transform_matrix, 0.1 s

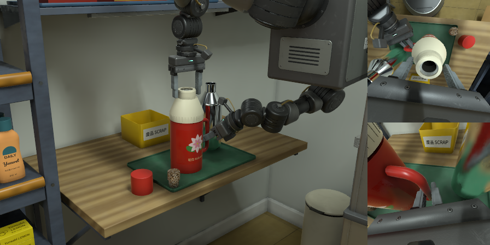R 500 -49 82, 78 25 -58, 30 -95 0, 13. L 498 43 271, 1 -1 -100, 28 96 0, 76. Base. Camera -328 975 588, 63 -70 -32, -74 -67 0
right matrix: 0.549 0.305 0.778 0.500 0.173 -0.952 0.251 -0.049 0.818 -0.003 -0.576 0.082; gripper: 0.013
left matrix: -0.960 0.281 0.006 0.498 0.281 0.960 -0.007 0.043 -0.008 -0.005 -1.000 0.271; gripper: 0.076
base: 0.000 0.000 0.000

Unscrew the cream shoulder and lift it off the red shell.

right matrix: 0.545 0.306 0.781 0.501 0.176 -0.952 0.250 -0.049 0.820 0.002 -0.573 0.081; gripper: 0.000
left matrix: -0.715 0.699 0.002 0.498 0.699 0.715 -0.009 0.043 -0.008 -0.005 -1.000 0.271
